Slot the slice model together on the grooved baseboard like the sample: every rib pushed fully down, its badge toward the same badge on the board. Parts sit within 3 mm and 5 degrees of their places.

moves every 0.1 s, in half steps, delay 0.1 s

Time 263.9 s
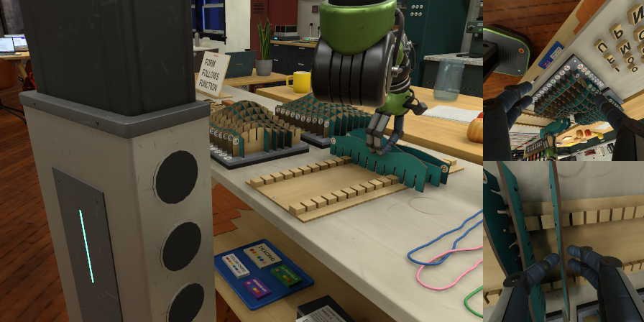C521 R585577465484598492415482450009t500487645i512513646m488512647e539518384 L438543532543590503535480592094t500556646i512445647m488445646e447519441

Rt500505500i500496500m500495500
Rt500505500i500496500m500495500
Rt500500499i500496500m500499500
Rt500505498i500497499m500495498
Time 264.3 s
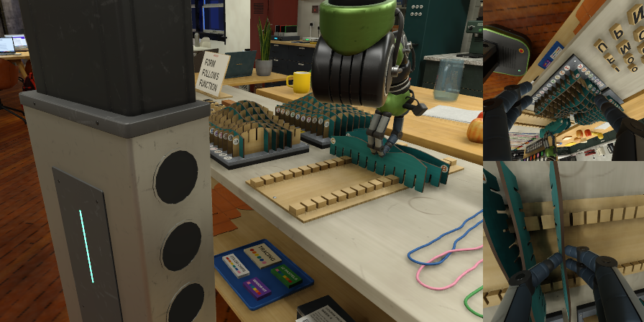C521 R585577465484598492415482450002t500491646i512509647m488509648e539518383 L438543532543590503535480592094t500556646i512445647m488445646e447519441

Rt500516492i500489495m500487494
Rt500525486i500483491m500480490
Rt500527483i500480489m500478488
Rt500526484
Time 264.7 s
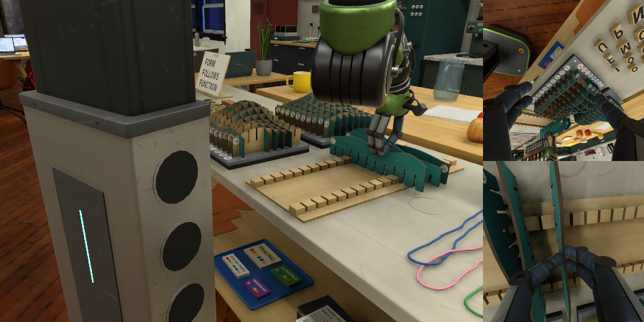C521 R585577465484598492415482450000t500493645i512508646m488508647e539518383 L438543532543590503535480592094t500556646i512445647m488445646e447519441

R499490498m500478488
R499478498t500525485
R499462498
R499446498
R488428505
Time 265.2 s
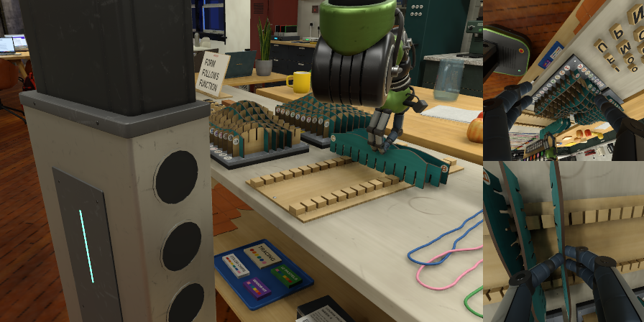C521 R584574465484598492415482450000t500493644i512508646m488508647e539518383 L438543532543590503535480592094t500556646i512445647m488445646e447519441

R475416513
R443412532
R415416547
R389422563
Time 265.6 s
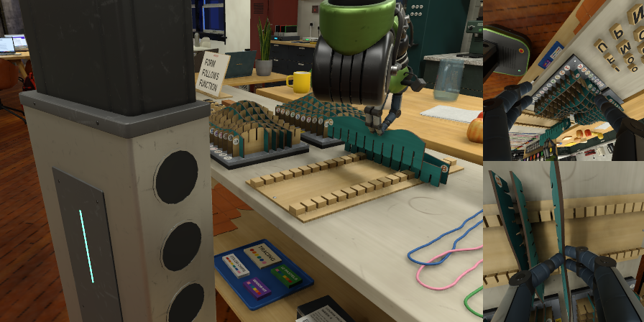C521 R581562467484598493415483450000t500493644i512508646m488508647e539518385 L438543532543590503535480592094t500556646i512445647m488445646e447519441

R376430569
R369434574
R368438573
R368442576
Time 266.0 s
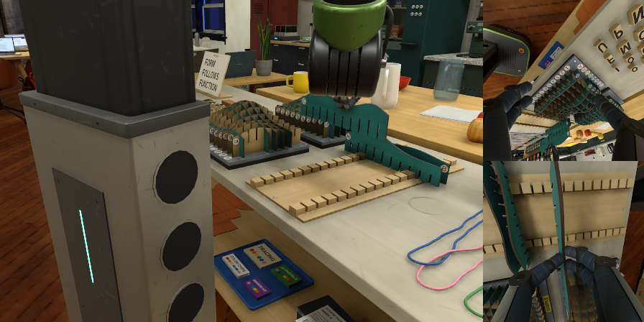C521 R559549480484599493415483450000t500493644i512508646m488508647e537516396 L438543532543590503535480592094t500556646i512445647m488445646e447519441

R367448574
R365454575
R364462577
R362468578
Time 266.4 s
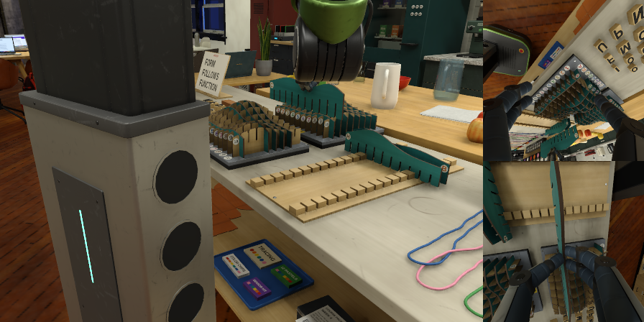C521 R540542491484598492415483450000t500493644i512508646m488508647e533512405 L438543532543590503535480592094t500556646i512445647m488445646e447519441

R362476578
R361482576
R364492574
R377508568t500524486i500479489m500477488
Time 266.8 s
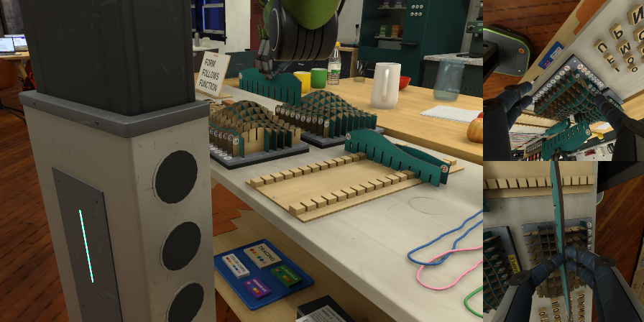C521 R517538505484598492415482450000t500493644i512508646m488508647e524505419 L438543532543590503535480592094t500556646i512445647m488445646e447519441

R395528558
R428548539
R458562519
R484562506
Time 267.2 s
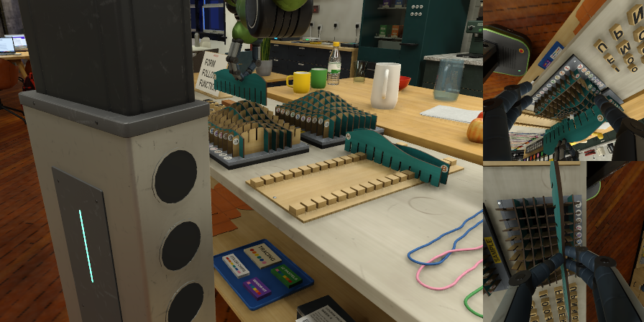C521 R499541515484598492415482450000t500493644i512508646m488508647e516497429 L437543532543590503535480592094t500556646i512445647m488445646e447519441

R496554498
R500538497
R502526496
R500514497
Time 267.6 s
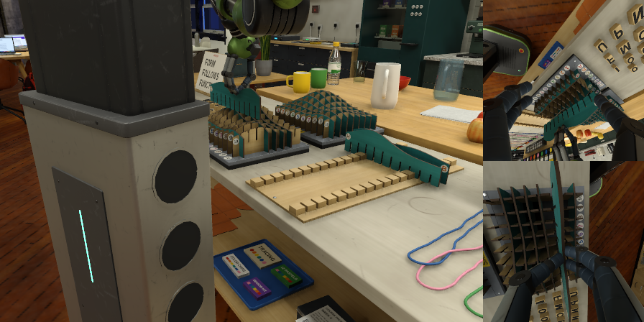C521 R497551516484598492415482450000t500493644i512508646m488508647e515496429 L438543532543590503535480592094t500556646i512445647m488445646e447519441

hold
hold
hold
hold
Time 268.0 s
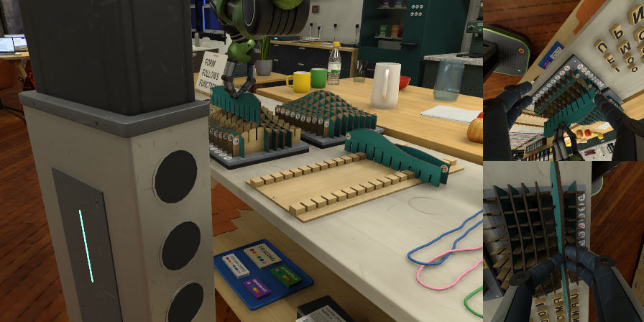C521 R497553516484598492415482450000t500493644i512508646m488508647e515497429 L437543532543590503535480592094t500556646i512445647m488445646e447519441

hold
R502498496
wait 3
R503502497501500502500
R503508497503500503500
R503514497
R502520496
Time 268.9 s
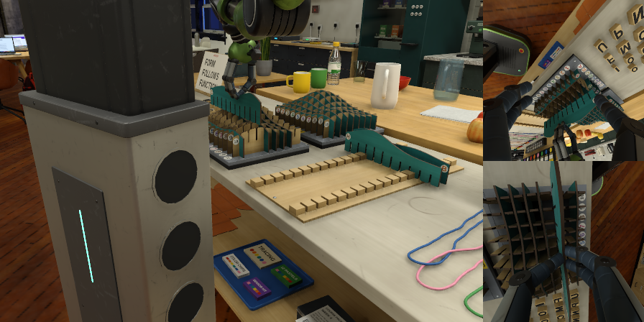C521 R497553516483598493416482450000t500493644i512508646m488508647e516497428 L438543532543590503535480592094t500556646i512445647m488445646e447519441

R500526497
R500532497t500523487i500479488m500477487
R500536497
R500536497
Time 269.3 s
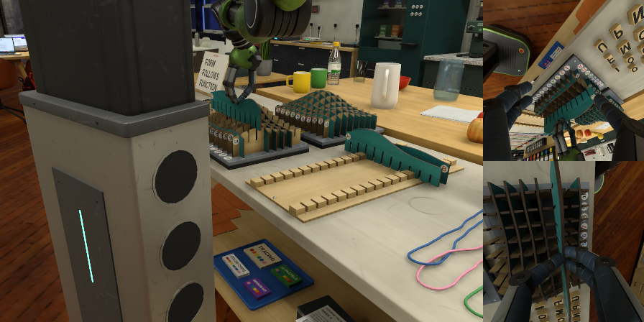C521 R497557516482598493416481450000t500493644i512508646m488508647e516497428 L438543532543590503535480592094t500556646i512445647m488445646e447519441

R502536496
R500534497
R500528497
R500520497
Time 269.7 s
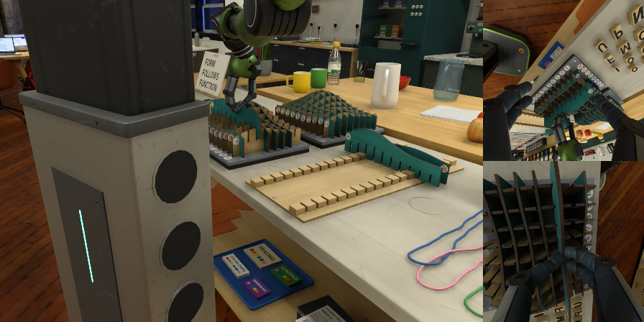C521 R497564516483598493416481450000t500493644i512508646m488507646e516497428 L438543532543590503535480592094t500556646i512445647m488445646e447519441

R500510497
R500504497
hold
hold
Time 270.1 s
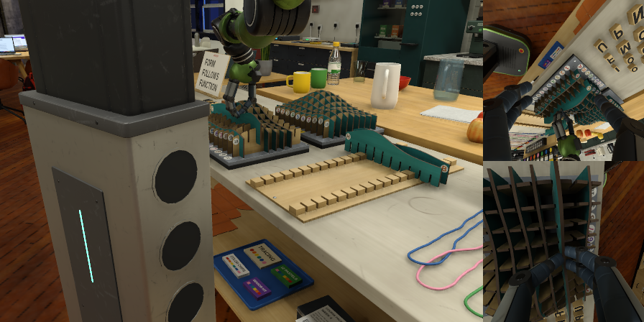C521 R497567516483598493416482450000t500493644i512508646m488507646e516497429 L438543532543590503535480592094t500556646i512445647m488445646e447519441

hold
R500508497
R500516497t500518491i500484492m500482491
R500516497t500506497i500494497m500494497
Rt500499500i500501500m500501500
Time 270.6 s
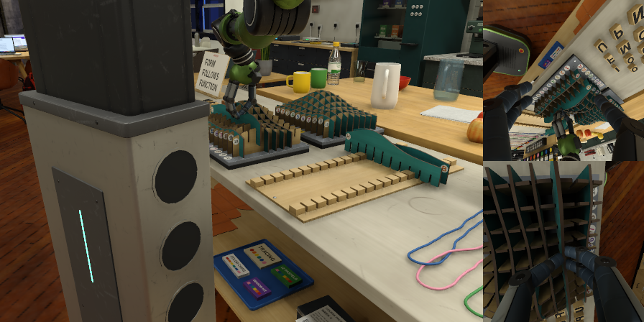C521 R497568516483598493416481450000t500493645i512508646m488507647e516496429 L438543532543590503535480592094t500556646i512445647m488445646e447519441

Rt500498500i500502500m500502500
Rt500497500i500503500m500503500
Rt500497500i500504500m500504500
hold
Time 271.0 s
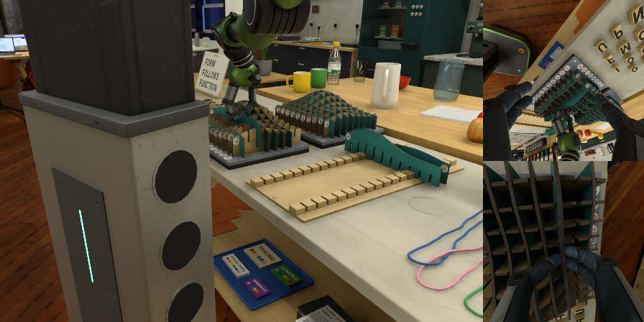C521 R497569517483598493416482450003t500490645i512510646m488510647e515496429 L438543532543590503535480592094t500556646i512445647m488445646e447519441

Rt500497500i500502500m500503500
hold
Rt500498500i500501500
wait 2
R492498491
